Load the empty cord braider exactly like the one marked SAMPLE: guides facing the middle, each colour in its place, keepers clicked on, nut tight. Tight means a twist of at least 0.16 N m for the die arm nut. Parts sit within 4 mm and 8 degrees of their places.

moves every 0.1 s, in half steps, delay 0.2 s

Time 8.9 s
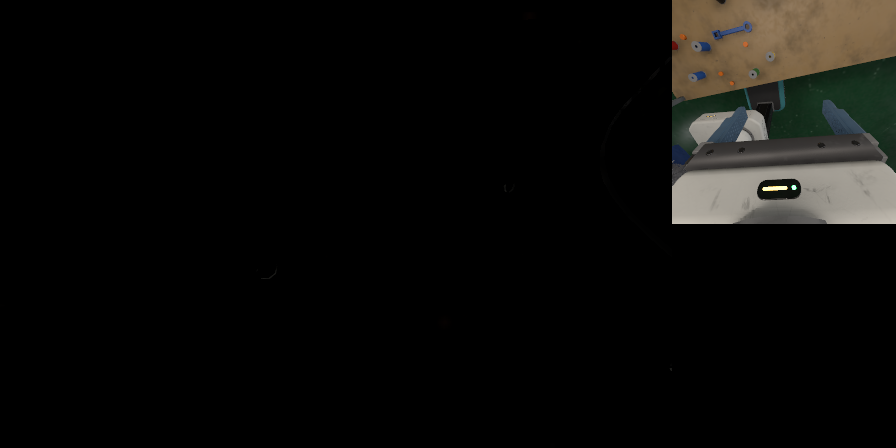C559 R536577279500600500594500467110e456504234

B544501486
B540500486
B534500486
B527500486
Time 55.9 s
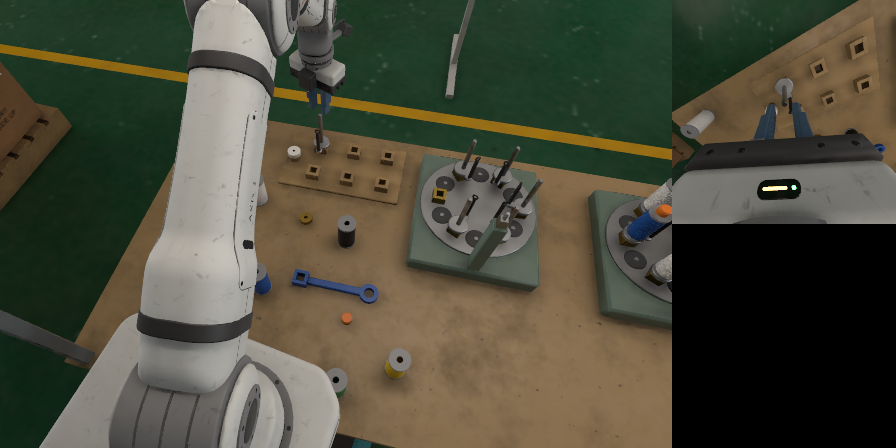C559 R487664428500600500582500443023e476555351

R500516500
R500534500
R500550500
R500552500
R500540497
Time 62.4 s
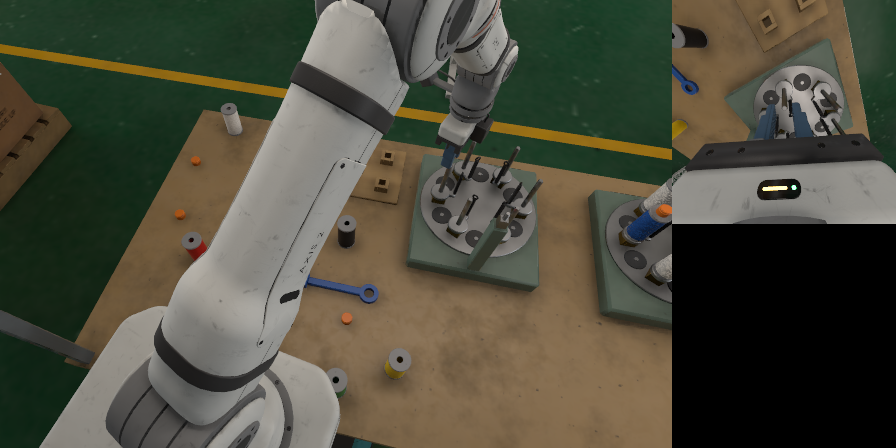C559 R553656385500600501558500581023e509539325

R393498551500516500500
R390498554500518500500
R390500554500518500500
R390500554501518501500
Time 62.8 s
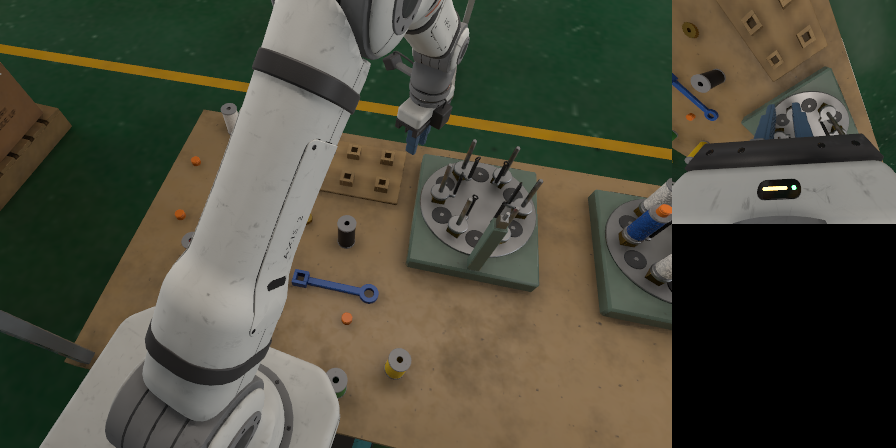C559 R534655394500600500567500575025e500538330

R388500553501518501500
R388500553500518500500
R388500555500518500500
R390500554501520501500
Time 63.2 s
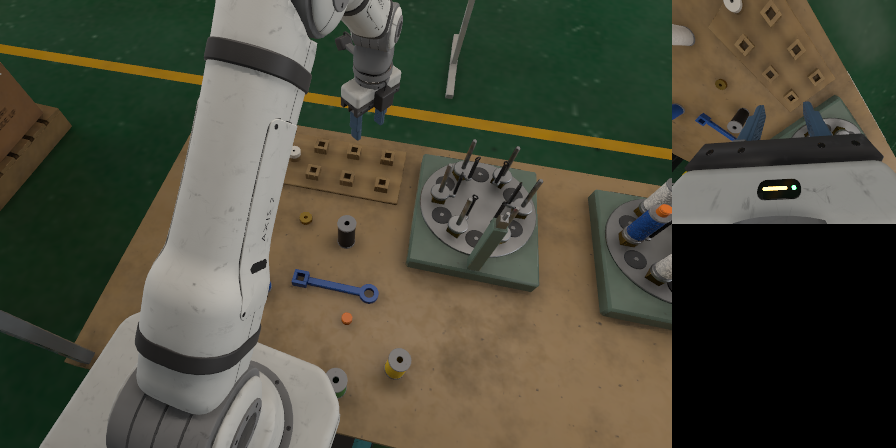C559 R510655406500600500576500565054e488538336

R390500554501520501500
R390498554501518501500
R388500553500518500500
R390500554500518500500
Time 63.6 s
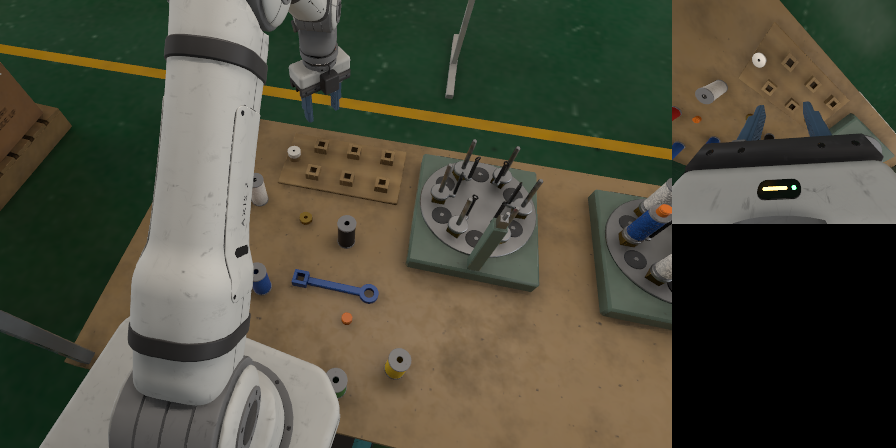C559 R486655417500600500585500553054e475542342

R388502553501518501500
R388506555501518501500
R390524554501518501500
R390546554500518500500
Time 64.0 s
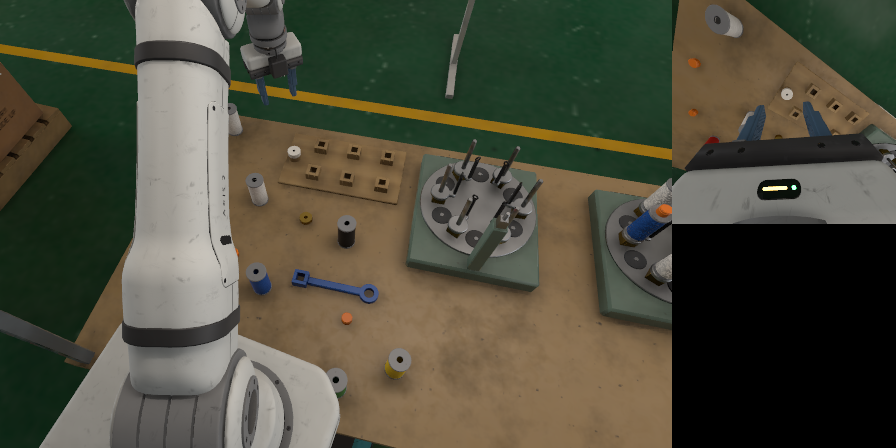C559 R462655429500600500591500541054e463549348

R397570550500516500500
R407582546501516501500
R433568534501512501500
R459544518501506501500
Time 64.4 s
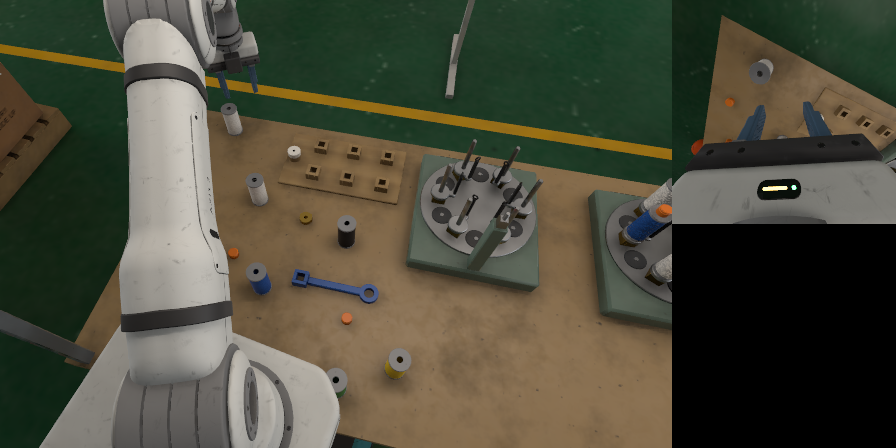C559 R438664440501600499596500528054e451567357

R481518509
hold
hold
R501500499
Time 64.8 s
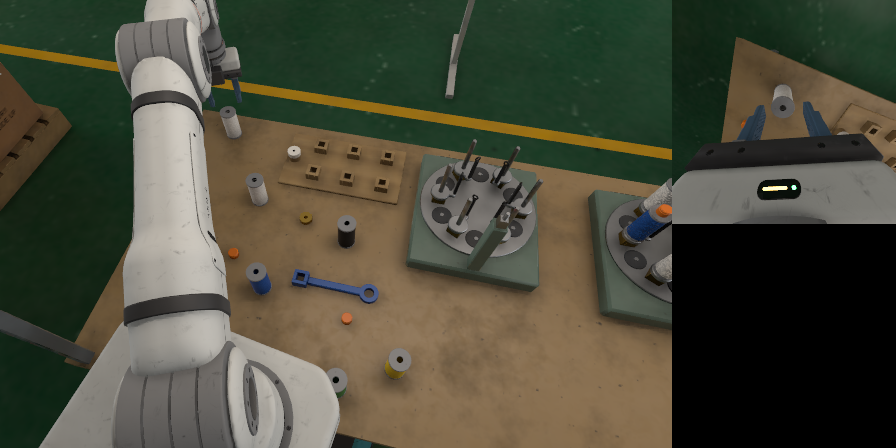C559 R428675445500600499597500523054e445582361

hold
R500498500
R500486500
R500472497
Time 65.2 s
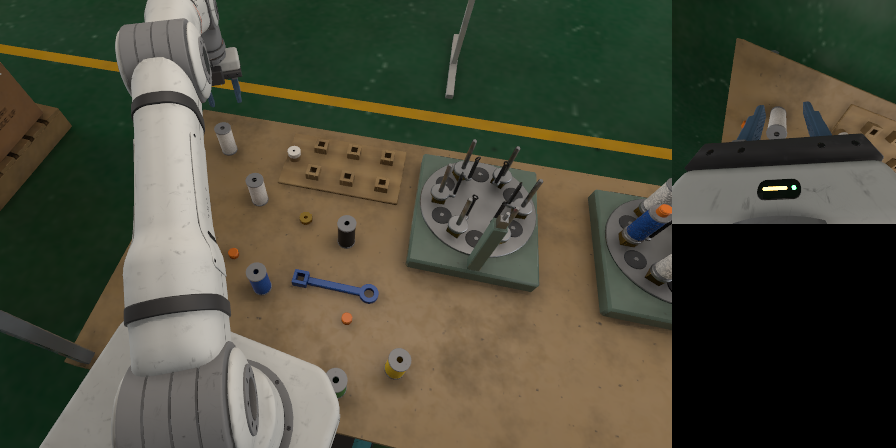C559 R428675445500600500597500523054e445581361

R499466482
R499474463
R496500445
R495524435
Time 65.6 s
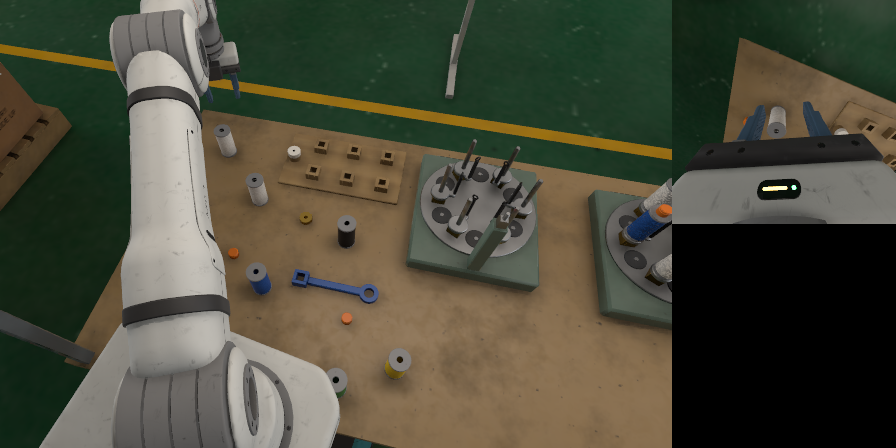C559 R428670444500600500597500523054e445576359

R494530446
R496524466
R498514483
hold
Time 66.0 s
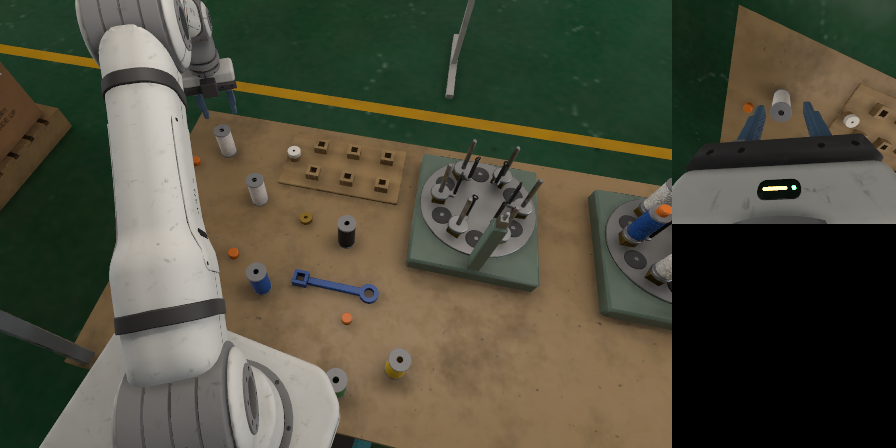C559 R427673433500600500597500523054e445565355

hold
hold
R500504492
R501506486
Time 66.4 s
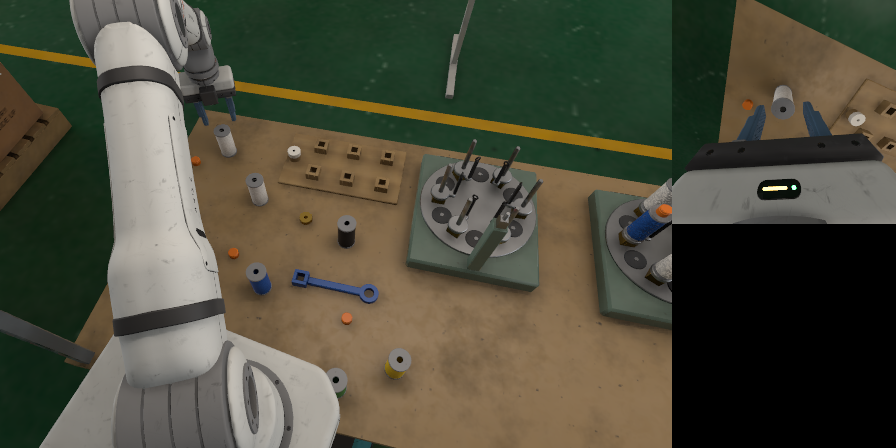C559 R427675430500600500597500523054e444564354

R501506486
R501508489
R500518494
R499528499
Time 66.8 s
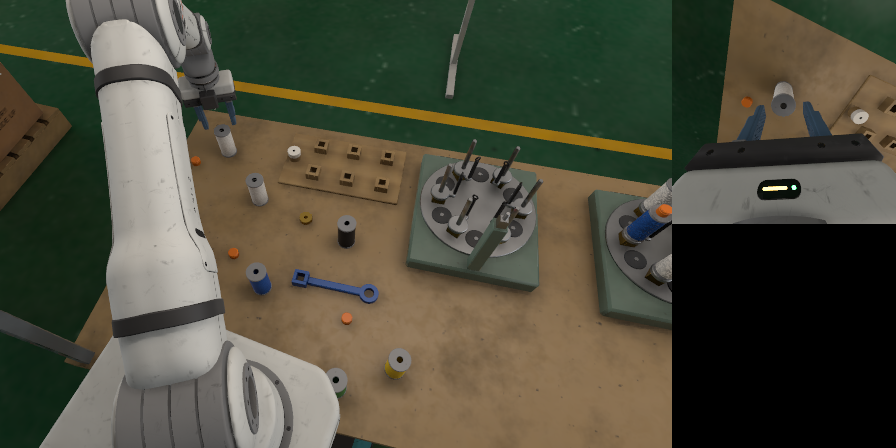C559 R427676427500600500597500523054e444563354

R500540500
R500546500
R500536500
R500520500
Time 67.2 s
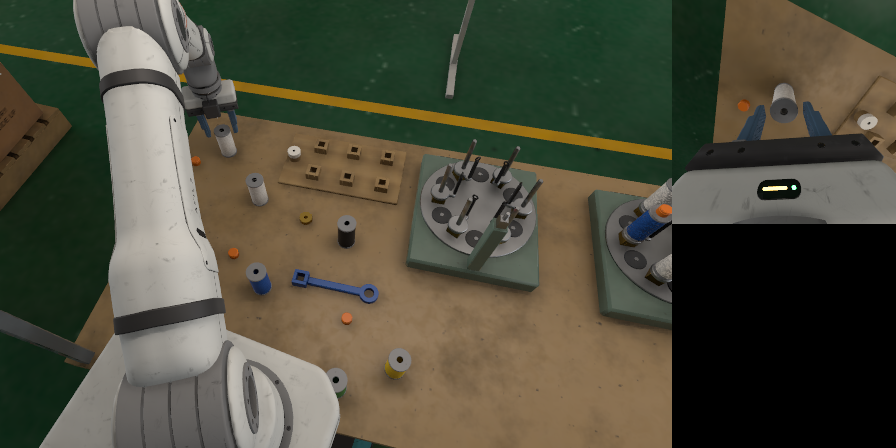C559 R427683427500600500597500523054e444566355

R500508500
hold
R500500500
R500500500500500500460
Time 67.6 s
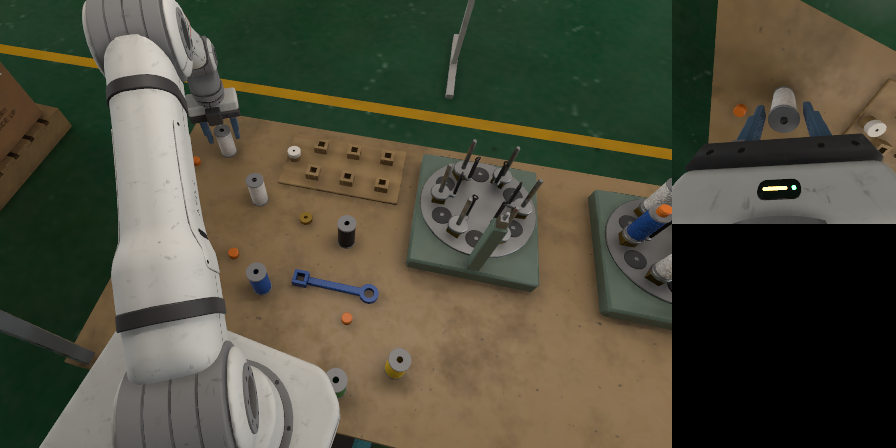C559 R427688427500600500597500523054e443570357

R500500500500500500460
R501498499500500500460
R501498499500500500460
R500498500500502500460
hold
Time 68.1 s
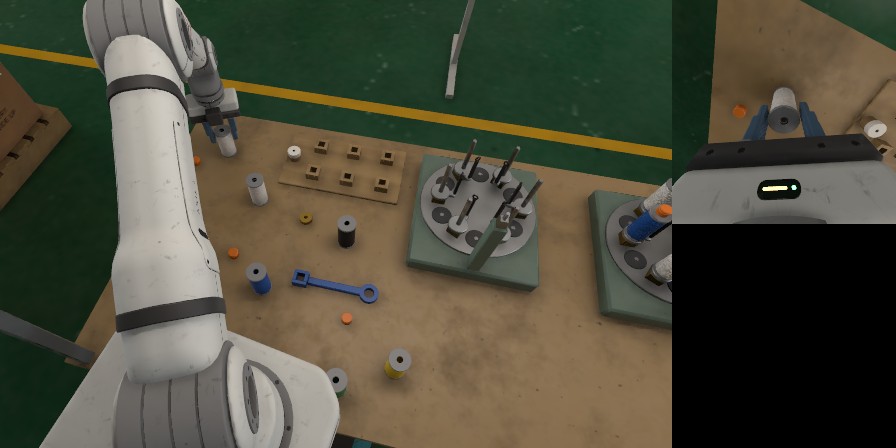C559 R427688427500600500597500523040e443570357

R499500499500500500500
hold
hold
hold
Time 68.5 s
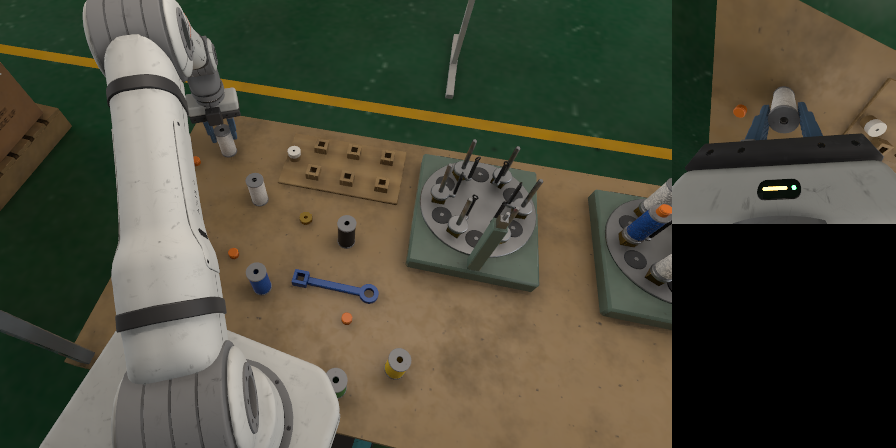C559 R427688427500600500598500522039e443570357

R500484500
R500468500
R501448499
R507436499
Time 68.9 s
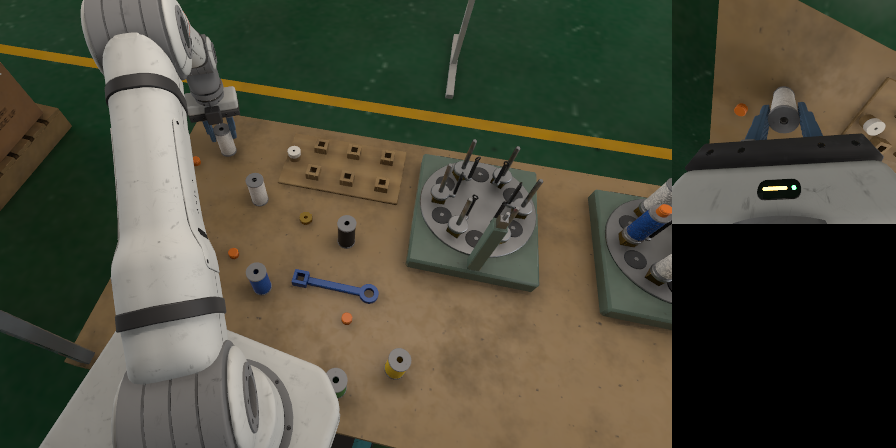C559 R427685427500600500598500522039e443569356

R524428497
R547430490
R580430484500502500500
R606430480
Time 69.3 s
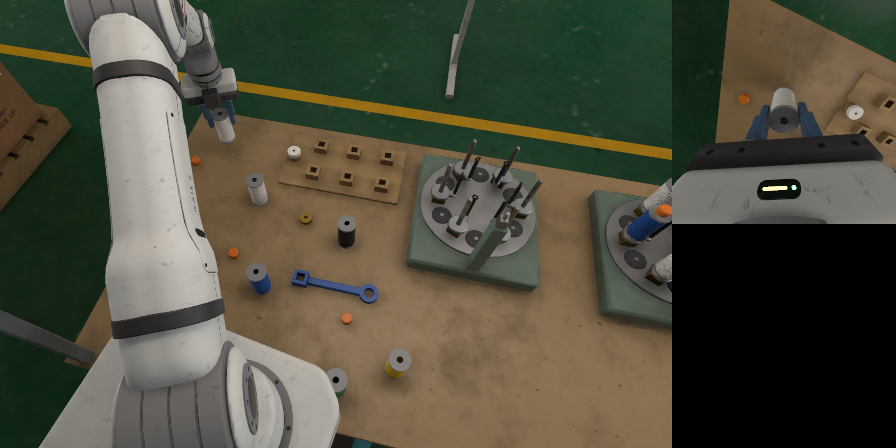C559 R429674427500600500598500522039e445560353

R619430476499502499500
R623430475499502499500
R626430475500504500500
R627428476
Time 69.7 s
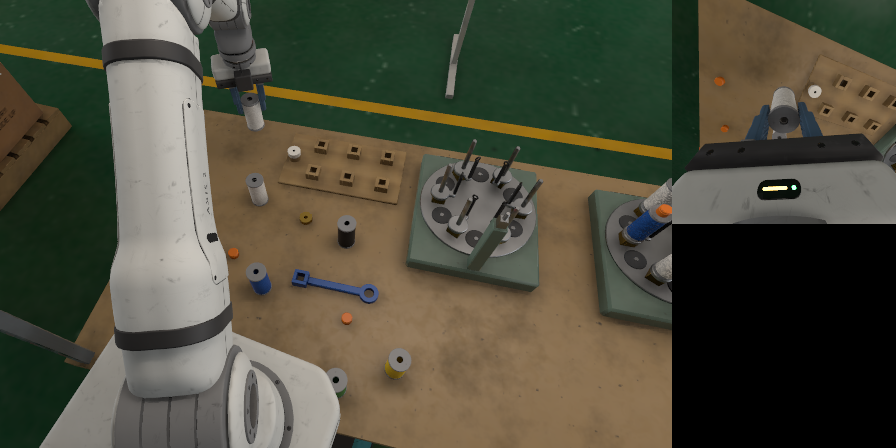C559 R453657422500600500598500521039e457547346

R627430476499502499500
R626432475499502499500
R626434475499504499500
R626440475
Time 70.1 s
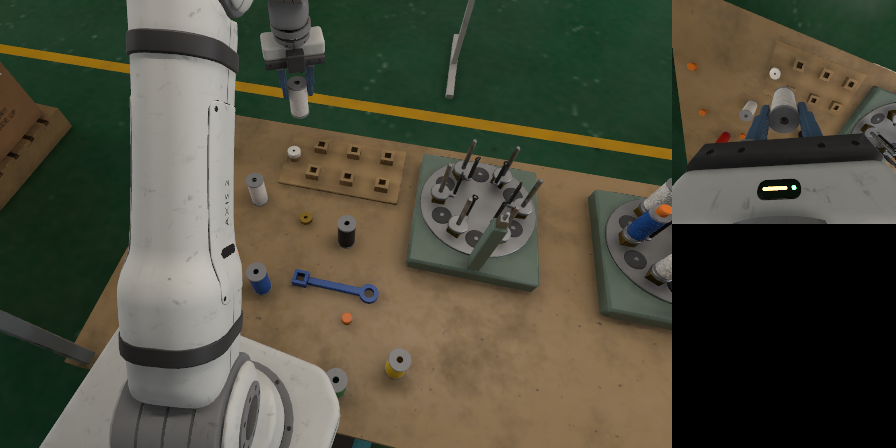C559 R480642417500600500598500519039e471537338

R624460476500502500500
R626482478500502500500
R627496476499504499500
R626500475
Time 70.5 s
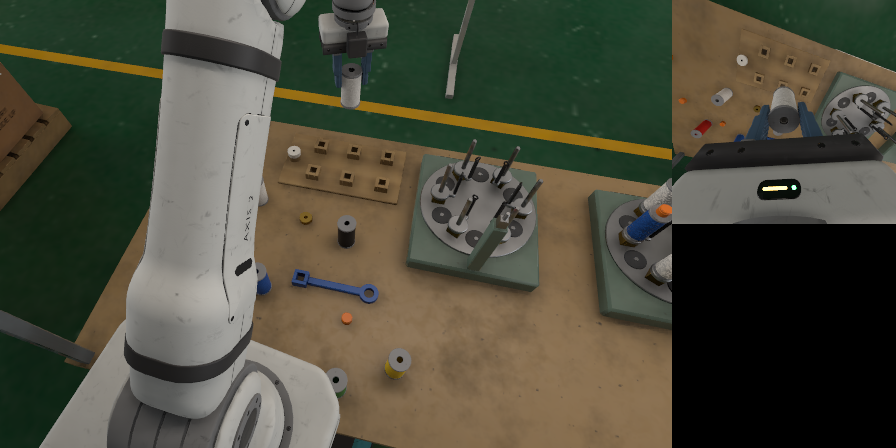C559 R507631412499600500599501517039e483532331

R624498476
R626500478501502499500
R626514475500504500500
R624526476
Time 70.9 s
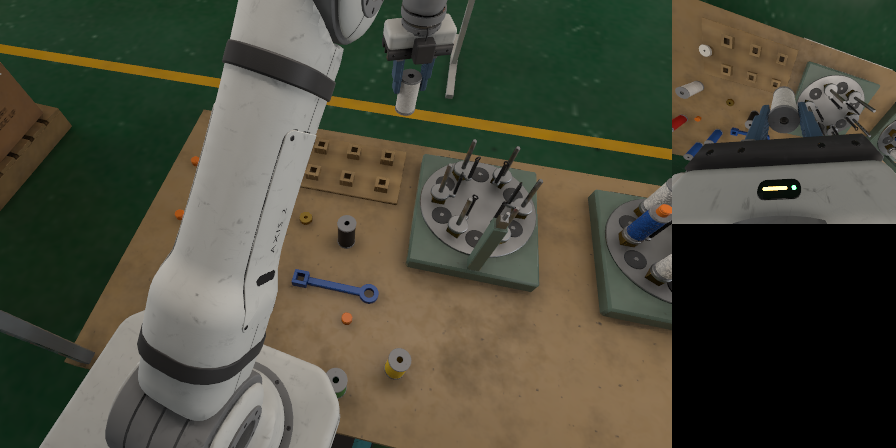C559 R534631407499600500599501515039e495535330

R616542479
R604552481500502497500
R576544485500504497500
R546528491
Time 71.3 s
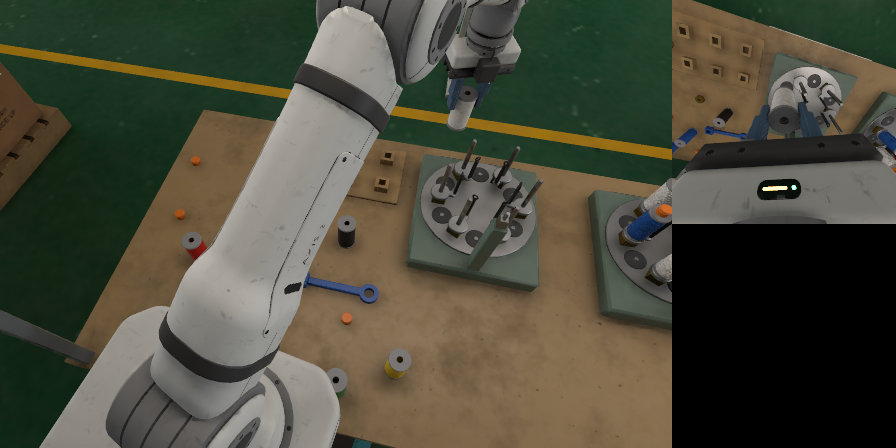C559 R560638402499600500599501513039e509544331

R520512495
hold
hold
hold
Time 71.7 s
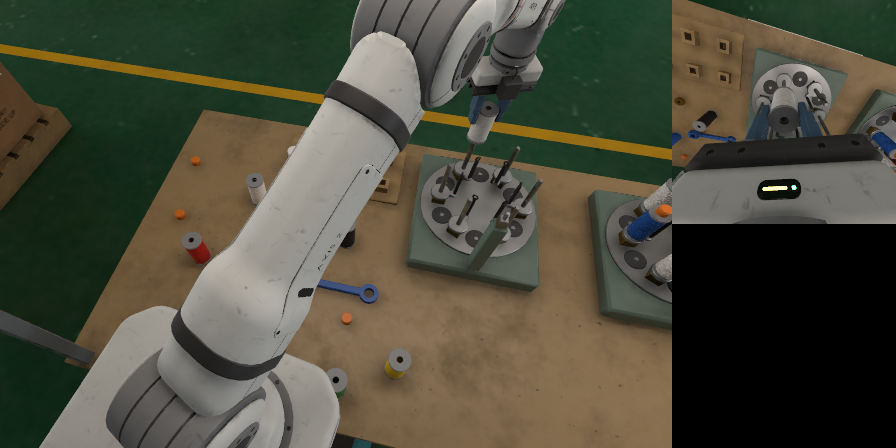C559 R569644400500600500599500512039e516551331

hold
R500502500
R499506501
R499514501
R500518500
R500516500
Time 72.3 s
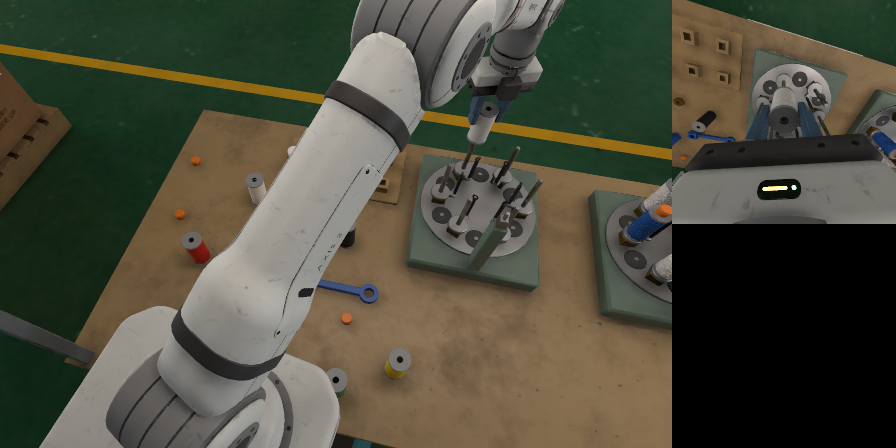C559 R569644400500600500599500512039e516552332

R500512500
hold
hold
hold
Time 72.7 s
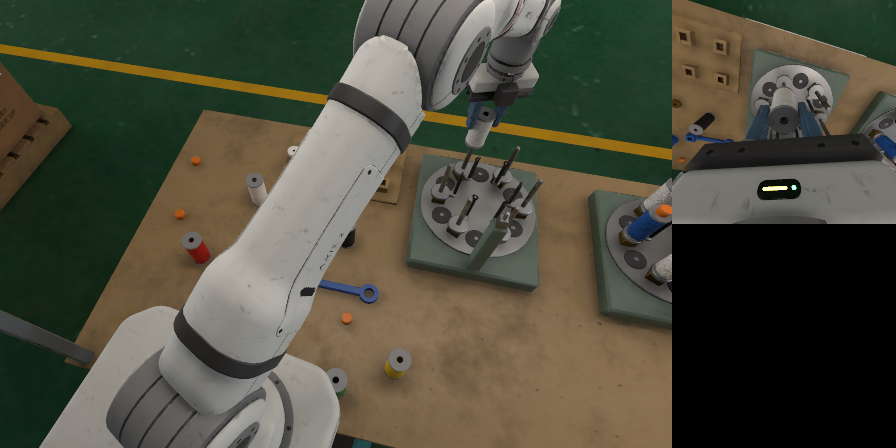C559 R569648401500600500599500512039e517553332

hold
R499526499
R500556497
R501582499
R500590500
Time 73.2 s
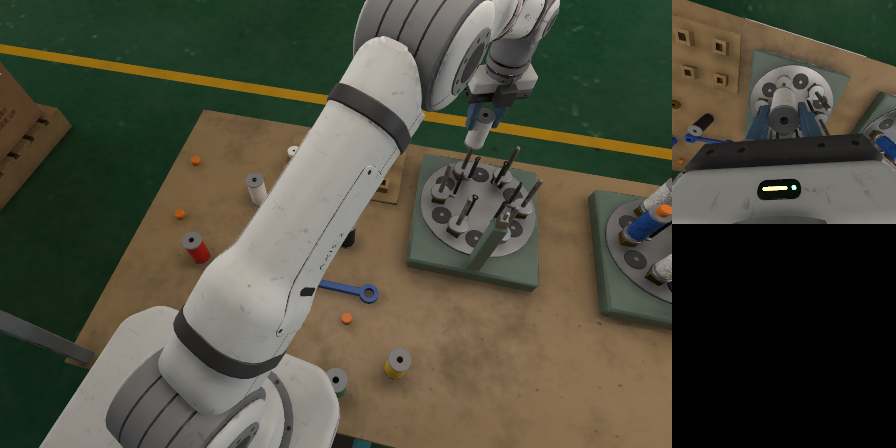C559 R569650400500600500599500512039e517554333

R500570500
R500540500
R500514500
hold
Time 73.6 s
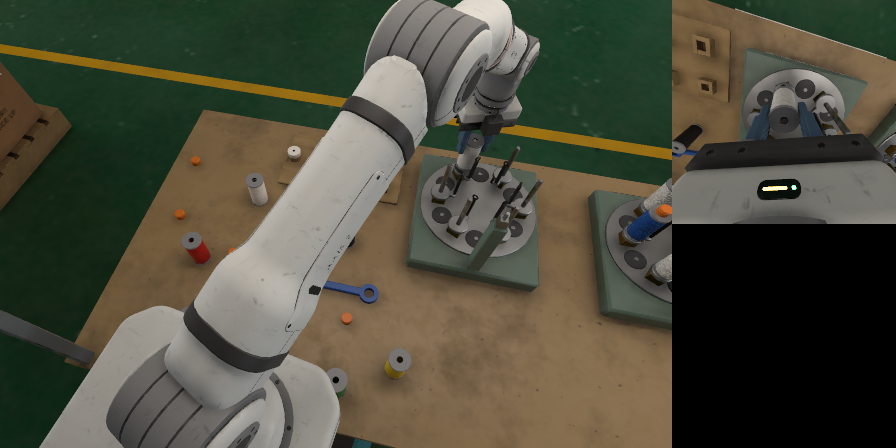C559 R569667400500600499599500512039e520563336

hold
R499500499500500500515
hold
hold
hold
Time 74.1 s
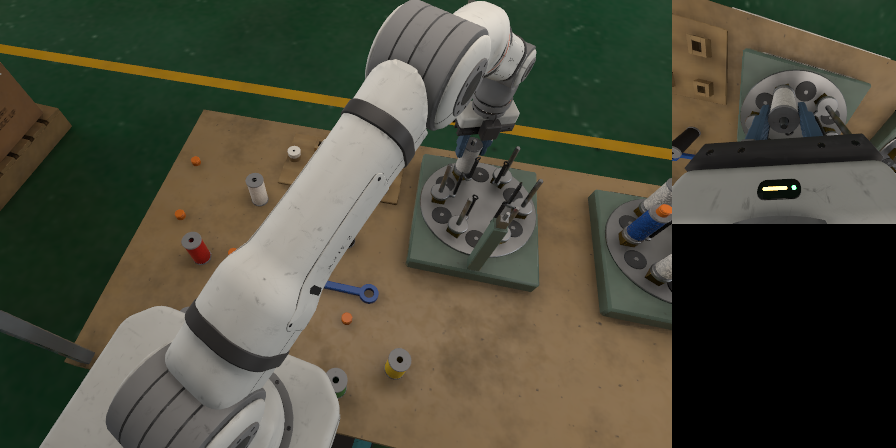C559 R569669400500600500599500512039e520563337

hold
hold
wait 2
R500478500
R500454500
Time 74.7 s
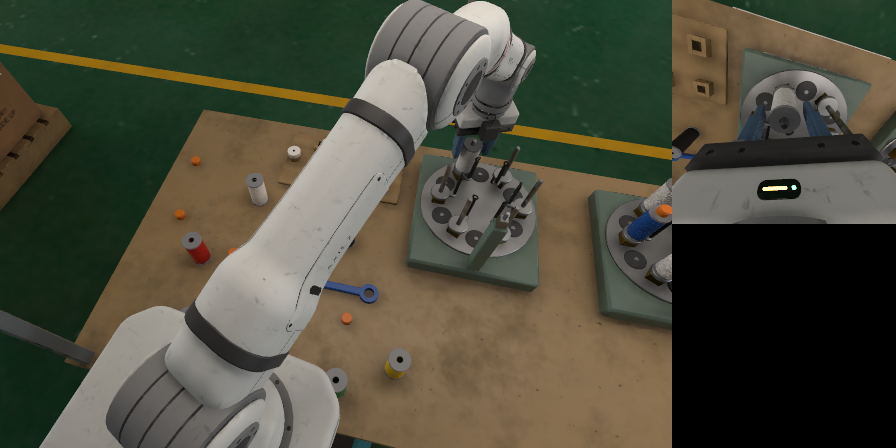C559 R569669400500600500599500512054e520563336

R500428500
R494418497
R478436493
R454466485
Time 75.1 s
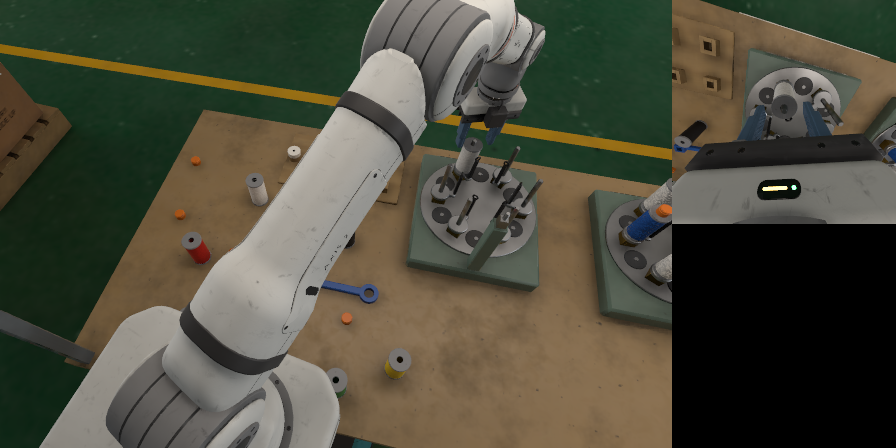C559 R569658400500600500599500512054e519559335

R426488475
R401496465
R387498462
R383498460
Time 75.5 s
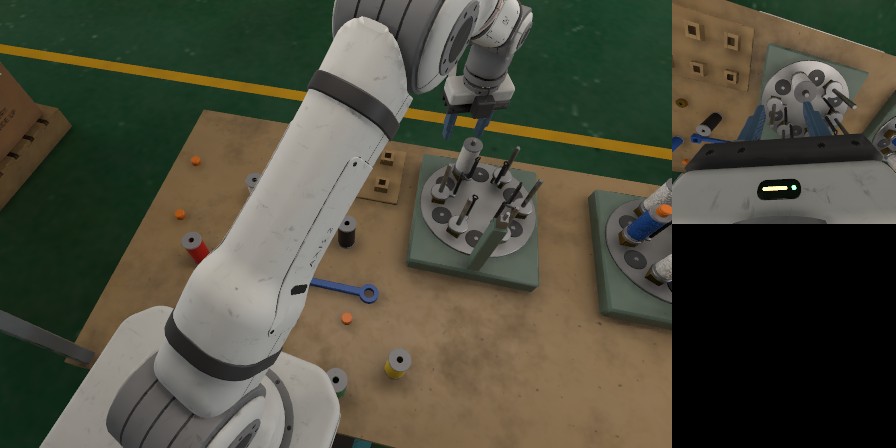C559 R557652396500600500599500512054e512547331

R383500460
R383500460
R380500460
R380500460
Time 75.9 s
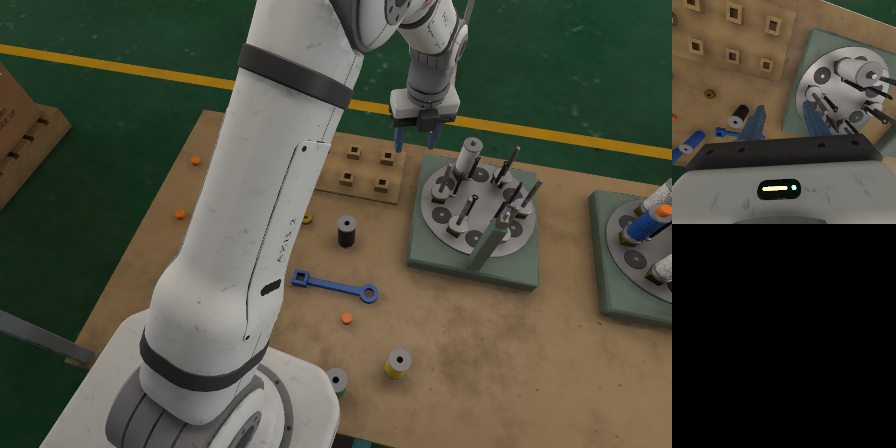C559 R532652388501600500599499512054e499534326

R383500460
R383498460
R383498460
R382500462
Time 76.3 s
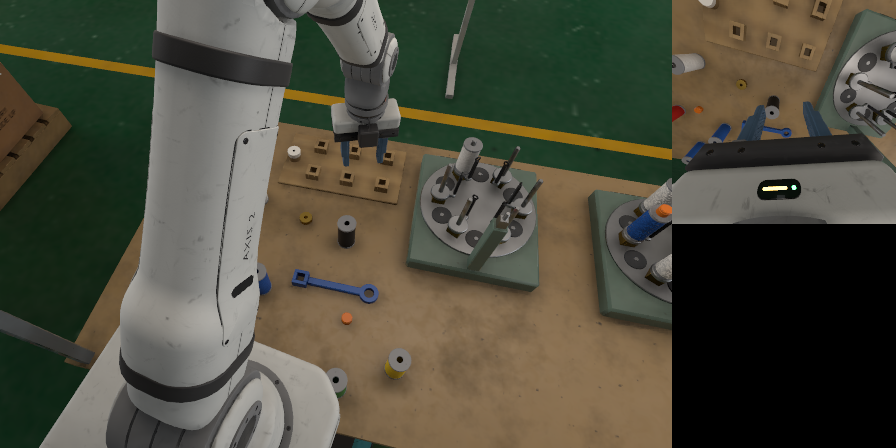C559 R506652379501600500599499512054e486525321

R382500462
R383500460
R383500460
R382500462
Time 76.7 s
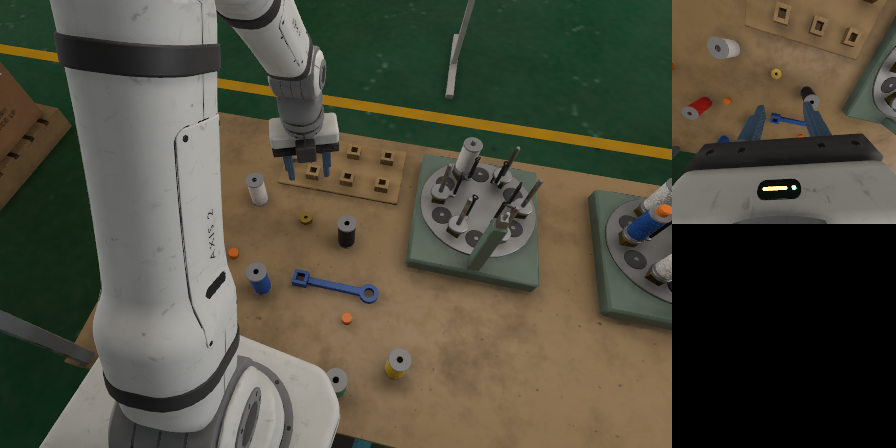C559 R484652372501600500599499512054e474519316

R380506463
R383516463
R383540463
R383564463
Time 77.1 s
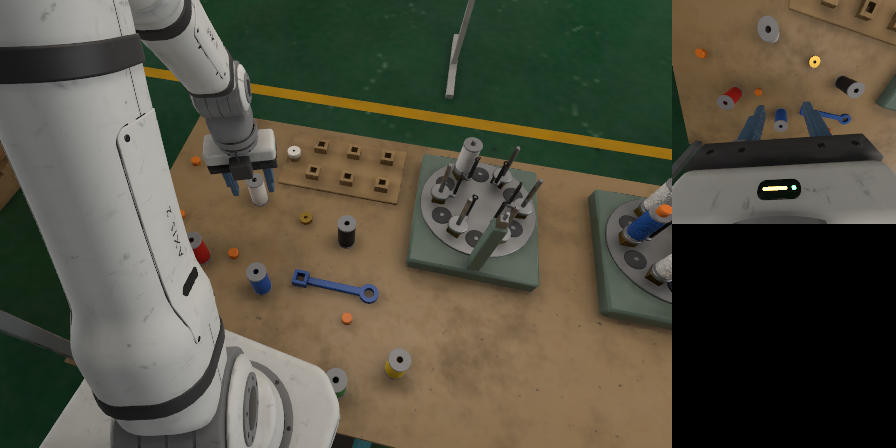C559 R459652363501600500599499512054e461516311

R387584465
R398588468
R426570478
R455544487
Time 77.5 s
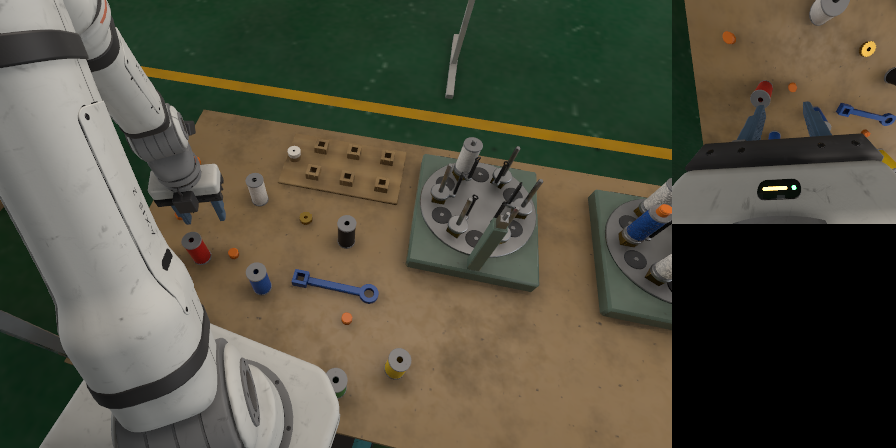C559 R432667354501600499599499512054e446521318

R479522495
hold
hold
hold
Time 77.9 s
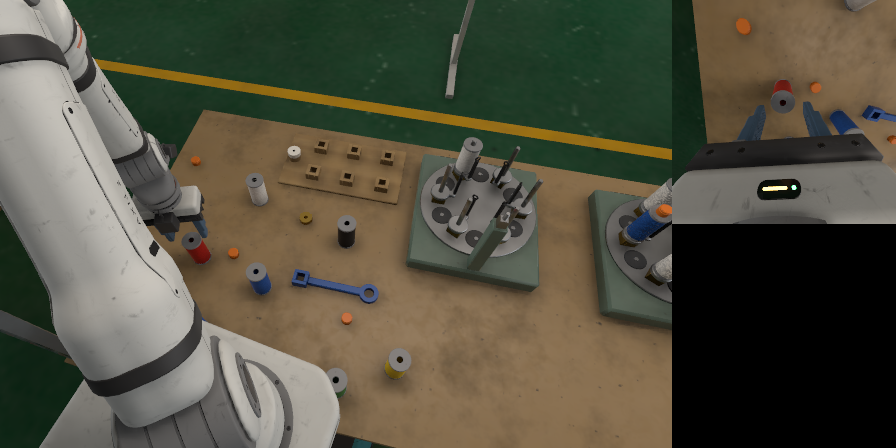C559 R423675351501600500599499512054e436528324

R499516501
R499532501
R499548501
R499552501
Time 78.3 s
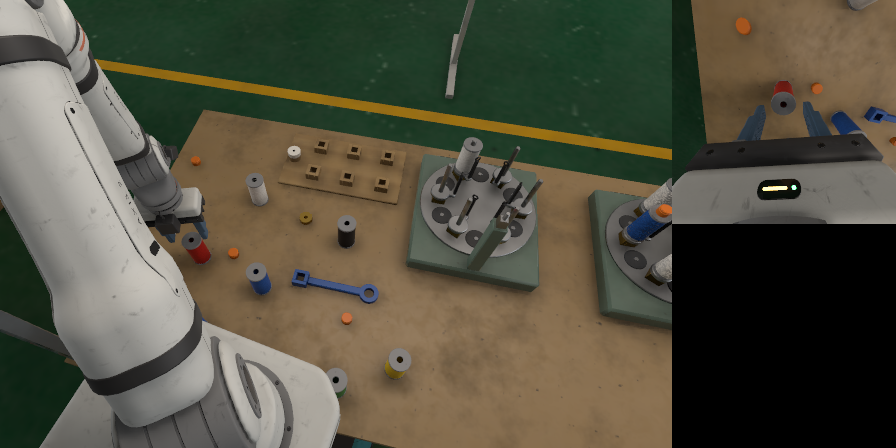C559 R423678351500600500599500512054e436529325

R500540500
R500524500
hold
R500502500
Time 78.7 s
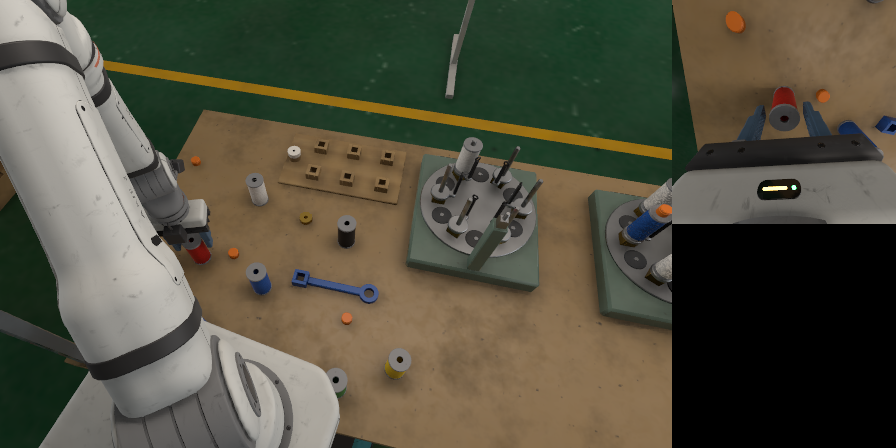C559 R423687351501600499599500512054e432537332

hold
R500500500500500500460
R500500500500500500460
R500500500500500500460
R500500500500500500460
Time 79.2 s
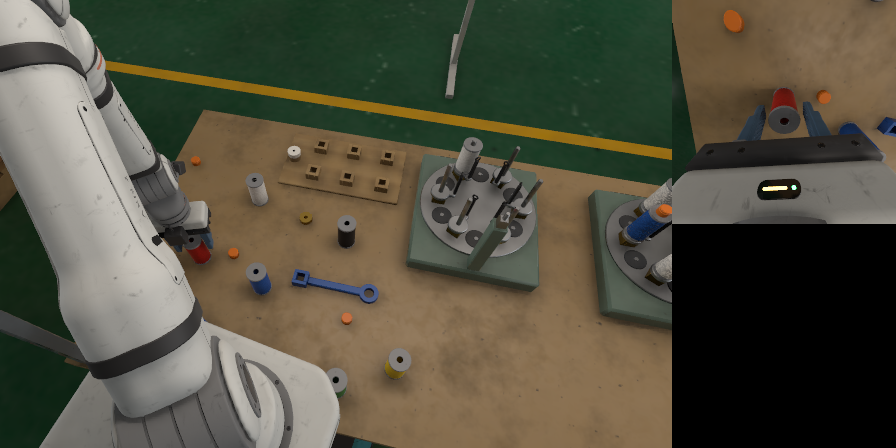C559 R423688351500600500599500512049e432538333

R500498500500500500490
R500498500500500500490
R500500500500500500490
hold
hold
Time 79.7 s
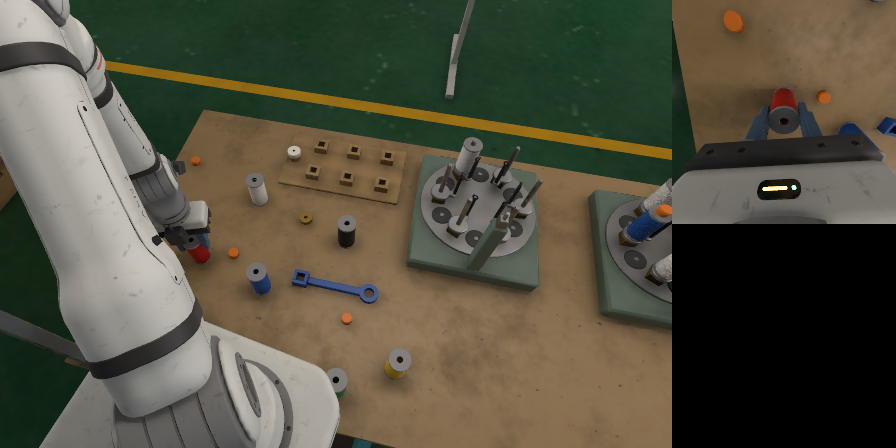C559 R423688351500600499599500512039e432538333

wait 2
R500484500
R501468499
R501450499
R506436497
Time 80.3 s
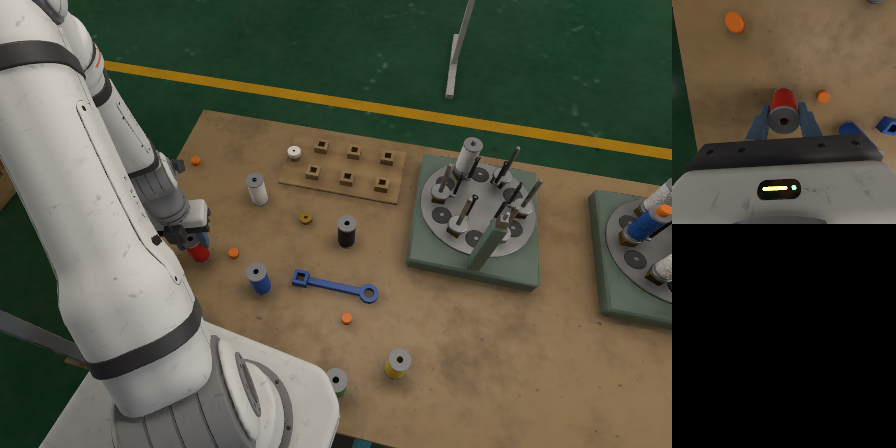C559 R423687352500600499599500512039e432537332

R524430500
R548430502
R582430504500502500500
R607430505
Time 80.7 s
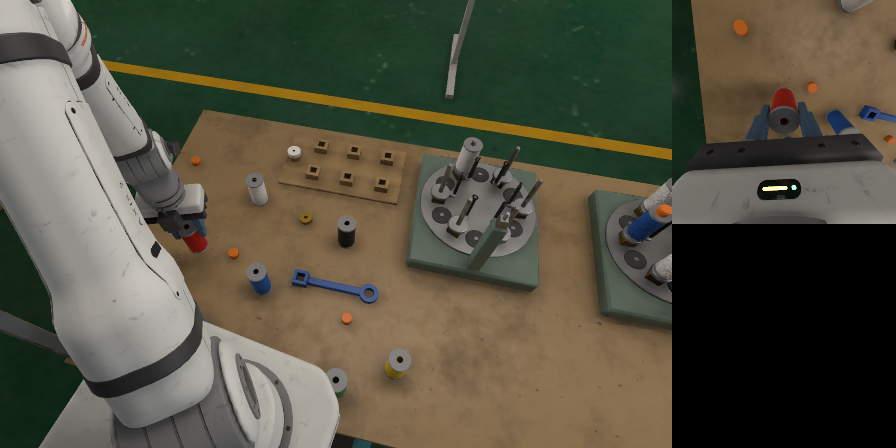C559 R426672351500600500599500512039e438527323

R623430505500502500500
R629430505
R630432506500504497500
R630432506
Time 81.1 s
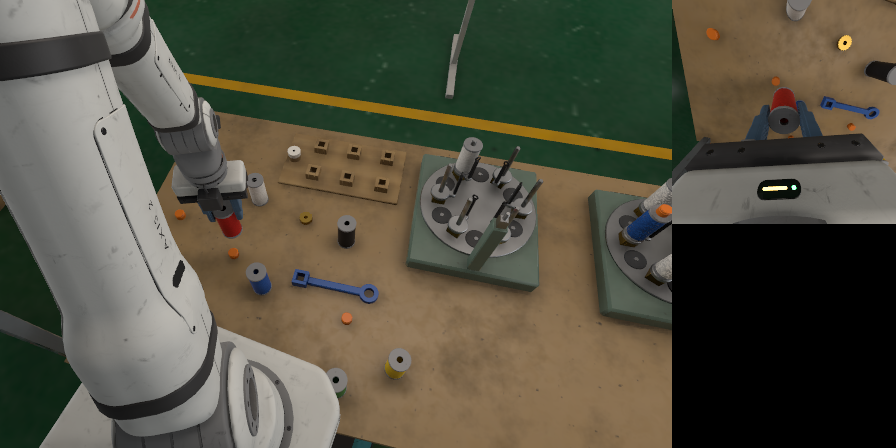C559 R449657353499600500599501511039e455517312

R631430505
R631434505499502499500
R630452506499504499500
R630472506
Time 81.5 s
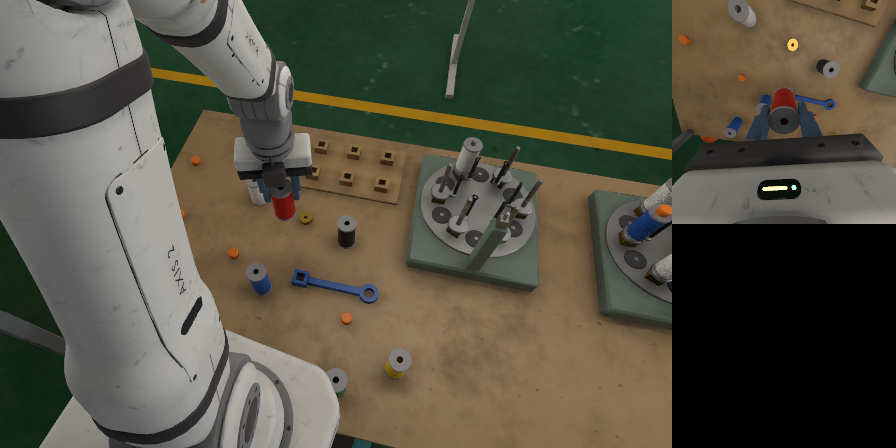C559 R474644354499600500600501509039e468510298

R631486508500502497500
R631496508500502497500
R631500505
R630502506499502499500
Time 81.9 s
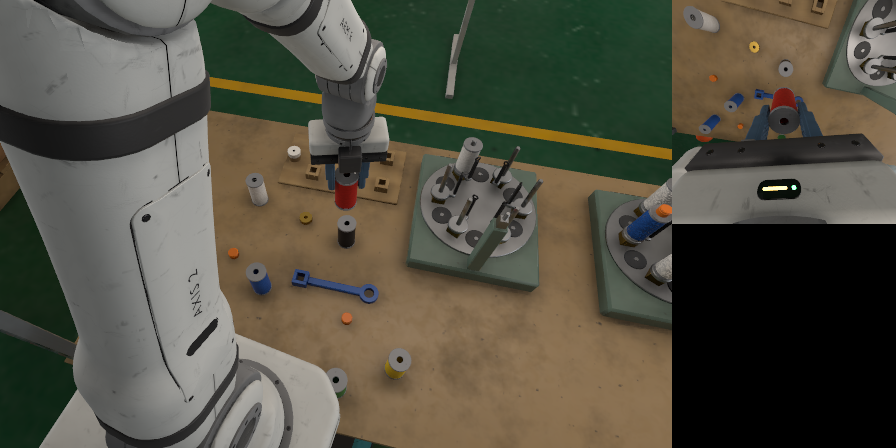C559 R505636355499600500600501507039e477510296

R630500506499504499500
R631500508
R633502506500502497500
R633502506
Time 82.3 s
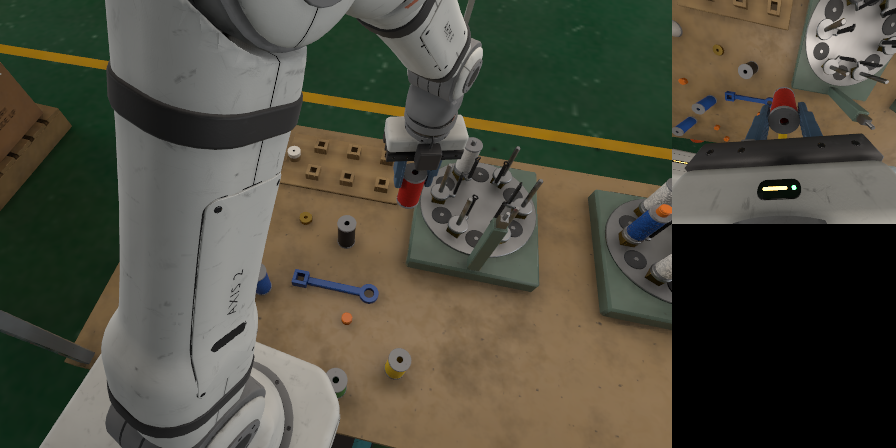C559 R533636356499600500600501505039e490514300

R630504506499502499500
R628508508499504499500
R623522507
R610534505501502499500
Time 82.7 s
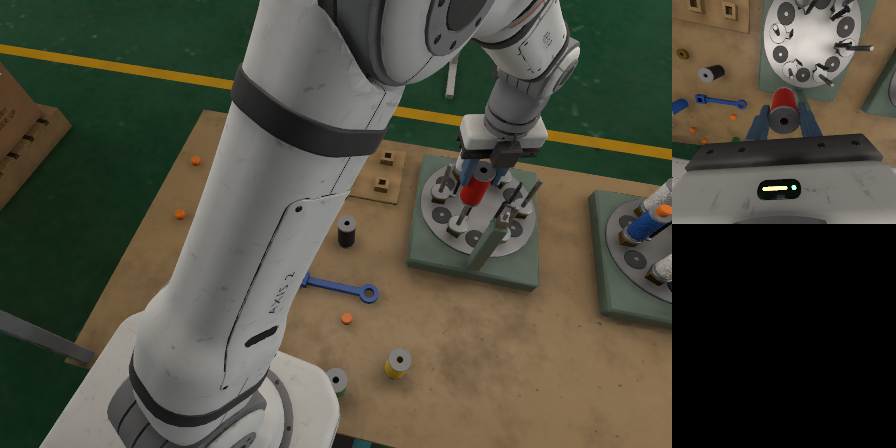C559 R560636357499600499600501503039e504522304

R582536504501502499500
R549528504
R521514502
R507504502
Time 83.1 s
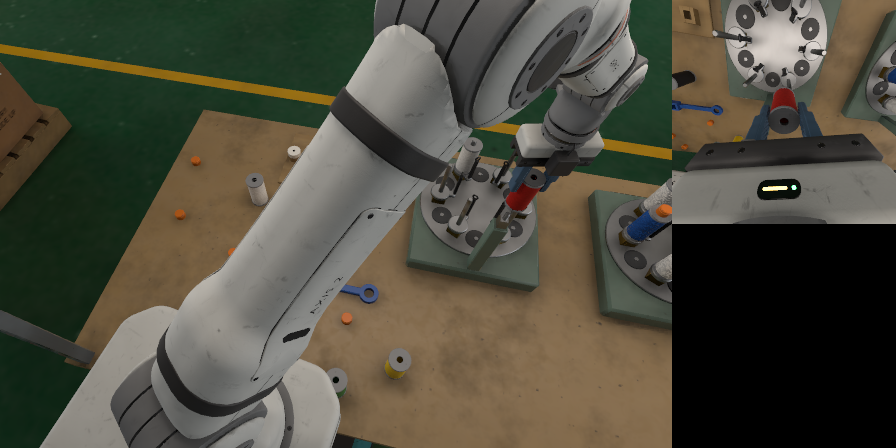C559 R581643358499600500600501502039e519533308

hold
hold
R499504501
R499508501
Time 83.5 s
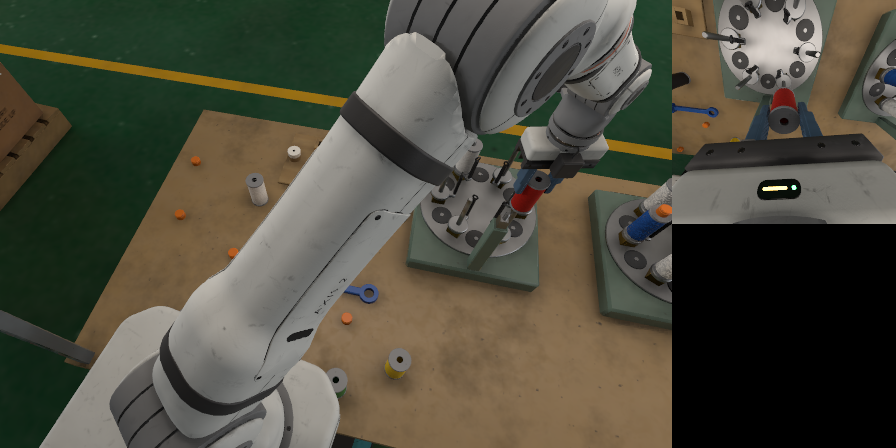C559 R583644359500600500600500502039e521535309

R499514501
R500518500
R500516500
R500512500
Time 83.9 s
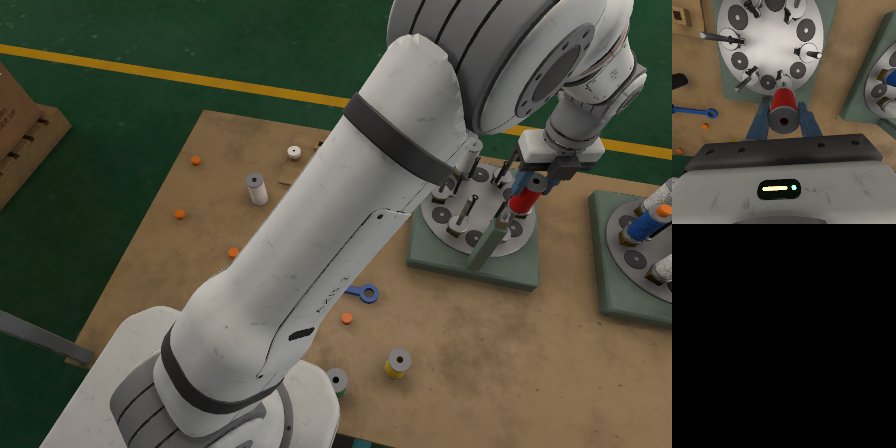C559 R582646359500600500600500502039e522536310

hold
hold
hold
hold
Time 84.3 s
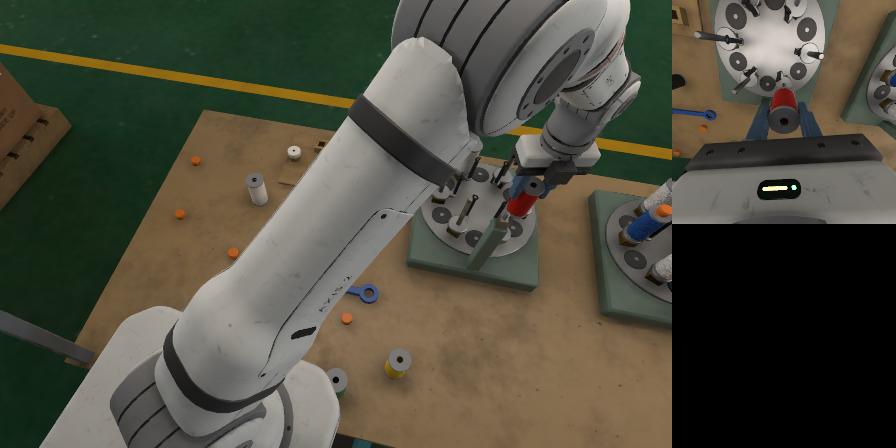C559 R582648359500600500600500502039e522537311

R500526500
R500556500
R500582500
R500588500
R499570499
